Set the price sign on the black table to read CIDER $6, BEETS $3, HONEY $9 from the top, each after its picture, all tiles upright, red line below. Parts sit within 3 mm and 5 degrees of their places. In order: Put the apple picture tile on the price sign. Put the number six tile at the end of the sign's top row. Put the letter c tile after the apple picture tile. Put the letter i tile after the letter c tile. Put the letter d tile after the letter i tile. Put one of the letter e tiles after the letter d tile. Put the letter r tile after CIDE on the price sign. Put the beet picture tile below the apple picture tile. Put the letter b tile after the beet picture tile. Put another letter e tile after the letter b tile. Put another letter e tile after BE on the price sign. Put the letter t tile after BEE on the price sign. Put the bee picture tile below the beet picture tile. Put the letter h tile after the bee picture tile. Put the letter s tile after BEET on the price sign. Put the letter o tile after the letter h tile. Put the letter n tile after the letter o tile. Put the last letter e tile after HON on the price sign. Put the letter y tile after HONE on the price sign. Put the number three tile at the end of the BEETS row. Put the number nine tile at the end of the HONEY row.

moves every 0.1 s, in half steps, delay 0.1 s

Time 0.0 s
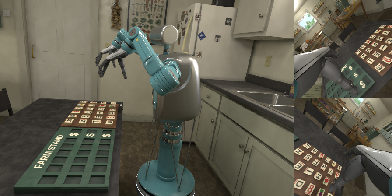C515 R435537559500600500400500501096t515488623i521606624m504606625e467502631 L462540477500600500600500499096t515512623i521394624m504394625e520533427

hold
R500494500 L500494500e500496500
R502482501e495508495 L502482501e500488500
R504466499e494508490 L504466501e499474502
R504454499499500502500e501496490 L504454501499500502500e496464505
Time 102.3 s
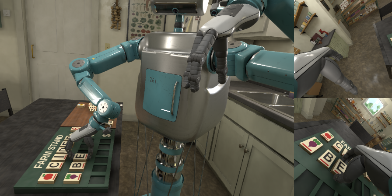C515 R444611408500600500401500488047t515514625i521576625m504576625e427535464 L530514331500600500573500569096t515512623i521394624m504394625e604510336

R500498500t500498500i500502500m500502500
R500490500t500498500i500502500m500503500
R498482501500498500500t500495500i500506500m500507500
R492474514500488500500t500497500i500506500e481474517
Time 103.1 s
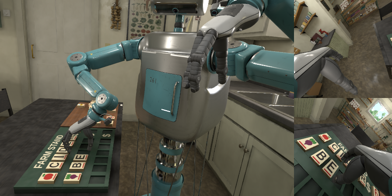C515 R439604418499600500407500464060t515509625i521584625m504584625e418524481 L530514331500600500573500569096t515512623i521394624m504394625e604510336

R468486628501422498500e488430698
R480492636500424500500
R492496637501430498500
R507500631501440498500
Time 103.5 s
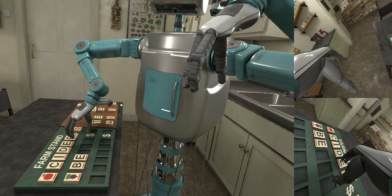C515 R433601445500600500440500420060t515509625i521584625m504584625e422512524 L530514331500600500573500568096t515512623i521394624m504394625e604510336

R517502623501446498500
R524502619501452498500e616484635 Le498498499
R531504619498458499500e600462593 Le498500499
R536508622499462502500e570436555
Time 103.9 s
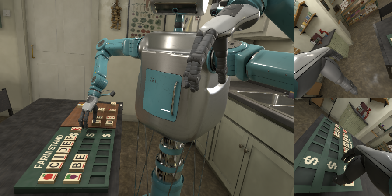C515 R438601471501600500474500403060t515509625i521584625m504584625e445507553 L530513331500600500573500569096t515512623i521394624m504394625e604510336

R543514618499464502500
R550522610502470501500
R551530598502478501500
R545530577500484500500
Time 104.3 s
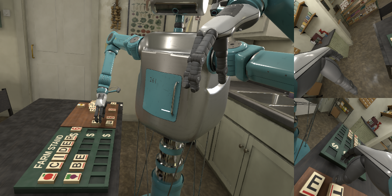C515 R448605496500600500498500400060t515509625i521584625m504584625e452496557 L530514331500600500573500569096t515512623i521394624m504394625e603511336

R531524550501490498500
R519516528502494499500
hold
hold
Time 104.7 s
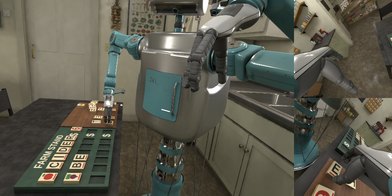C515 R453609505500600500505500400060t515509625i521584625m504584625e453496558 L530514331500600500573500569096t515512623i521394624m504394625e603511336

hold
R502510499
R502518499
R500522500
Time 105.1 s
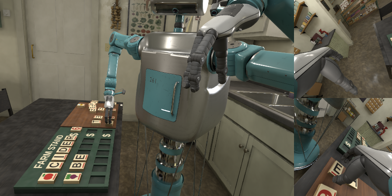C515 R454611505500600500504500400060t515509625i521584625m504584625e453498558 L530514331500600500573500569096t515512623i521394624m504394625e603511336

R500520500t500503500i500497500m500497500
R500516500t500505500i500495500m500495500
R502510501i500495500m500495500
Rt500504500i500495500m500495500
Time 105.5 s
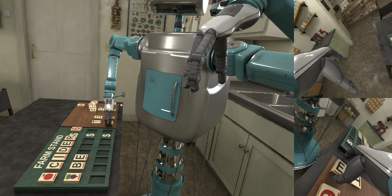C515 R454615505500600500505500400052t515513625i521580625m504580625e452501558 L530514331500600500573500569096t515512623i521394624m504394625e603511336

R500500500t500504500i500496500m500496500
R500488500t500504500
R499474498t500505499i500497499m500498499
R492464483500504500500t501516498i500491499m500495499
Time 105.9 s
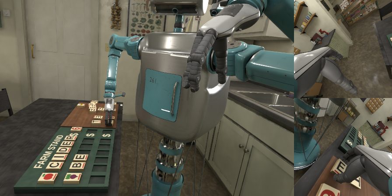C515 R454612505500600500505500400047t515515625i521577625m504577625e453499558 L530514331500600500573500569096t515512623i521394624m504394625e603511336

R485460465500508500500t501524495i499485497m500492498
R473460434500516500500t501521496i499487498m500493498
R465466411500524500500t501519497m500492498
R467476405498528499500t501515498i500489499m500493499
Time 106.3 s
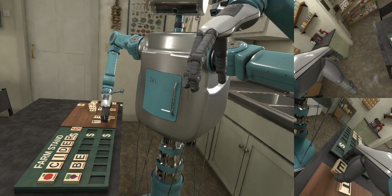C515 R448604492500600501493501400045t515517624i521576625m504576625e453498558 L530514331500600500573500569096t515512623i521394624m504394625e603511336

R473484413498528499500t501513498i500491499m501494499e501560504
R475490418500528500500t500510499i500493499m501496499e479558488 Le500502500
R481494422500530500500t500507499i500495499e450542465
R481496426499534502500t500506499i500496499m500497499e419520440
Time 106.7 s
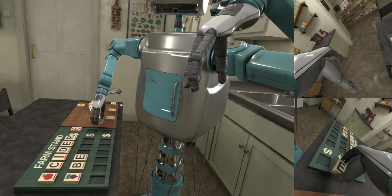C515 R443602475501600501472501404046t515515625i521576625m504576625e448510555 L530513331500600500573500569096t515512623i521394624m504394625e603511336

R483496427499534502500
R486494425498536501500t500509499
R486496411498548499500t501511499i500494500m500496500e402520368
R491500392498562499500t501512498i500493499m500496499e414552341
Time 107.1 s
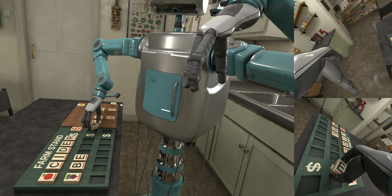C515 R439601458500600501446500416046t515515624i521576625m504576625e427512533 L530513331500600500573500569096t515512623i521394624m504394625e603511336

R499502377498574499500t501512499e435576317
R504502374500582500500t501510499i500494499e464582303
R512504385500582500500e494574315
R515506402500574500500t500509499e516556340
